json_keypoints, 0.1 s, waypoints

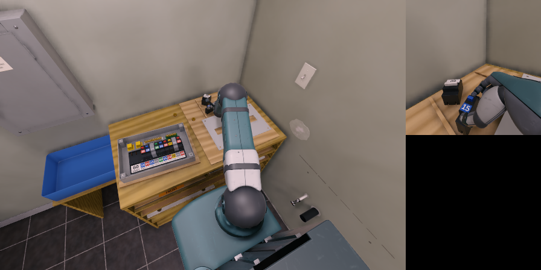R 749 -258 68, 64 28 -71, 40 -92 0, 26, tips 15 18 124, 15 74 126, 6 44 70. Base. Head -24 54. Camera 7 143 870, 54 -24 -81, -41 -91 0
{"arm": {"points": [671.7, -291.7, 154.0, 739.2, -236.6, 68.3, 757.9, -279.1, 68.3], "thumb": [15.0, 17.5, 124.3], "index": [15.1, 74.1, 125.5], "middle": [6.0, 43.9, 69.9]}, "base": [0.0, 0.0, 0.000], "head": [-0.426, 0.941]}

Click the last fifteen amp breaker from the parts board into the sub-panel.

{"arm": {"points": [671.4, -291.9, 152.9, 741.9, -243.1, 67.4, 755.0, -272.7, 67.5], "thumb": [15.4, 28.7, 122.5], "index": [16.2, 62.3, 123.6], "middle": [6.0, 43.9, 67.5]}, "base": [-0.1, 0.0, 0.000], "head": [-0.425, 0.940]}
